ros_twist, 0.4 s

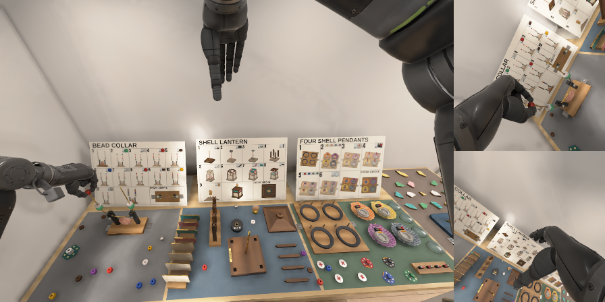R 437 0 579, 0 0 -100, 100 0 0, 96, tips 15 -12 123, 21 106 124, 4 106 125, -13 107 122, -28 104 102. L 464 436 237, 10 22 -97, -90 43 0, 2, tips 14 -34 124, 16 -59 126, 6 -43 68, -10 -41 60, -22 -40 55. Base. Head -3 36. Camera 83 -2 675, 80 -4 -60, -5 -100 0

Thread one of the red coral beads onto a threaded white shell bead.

right_twist: {linear: {x: 0.000, y: 0.000, z: 0.000}, angular: {x: 0.00, y: 0.00, z: 0.00}}
right_gripper: {position: 0.096}
right_thumb: {thumb_x: 0.000, thumb_y: 0.000, thumb_z: 0.000}
right_index: {index_x: 0.000, index_y: 0.000, index_z: 0.000}
right_middle: {middle_x: 0.000, middle_y: 0.000, middle_z: 0.000}
right_ring: {ring_x: 0.000, ring_y: 0.000, ring_z: 0.000}
right_little: {little_x: 0.000, little_y: 0.000, little_z: 0.000}
left_twist: {linear: {x: 0.001, y: 0.000, z: -0.023}, angular: {x: 0.00, y: 0.00, z: 0.00}}
left_gripper: {position: 0.006}
left_thumb: {thumb_x: 0.000, thumb_y: 0.015, thumb_z: 0.002}
left_index: {index_x: 0.000, index_y: -0.015, index_z: 0.002}
left_middle: {middle_x: 0.000, middle_y: 0.000, middle_z: 0.000}
left_ring: {ring_x: 0.000, ring_y: 0.000, ring_z: 0.000}
left_little: {little_x: 0.000, little_y: 0.000, little_z: 0.000}
cmd_vel: {linear: {x: 0.000, y: 0.000}, angular: {z: 0.000}}
head: {pan: 0.00, tilt: 0.00}
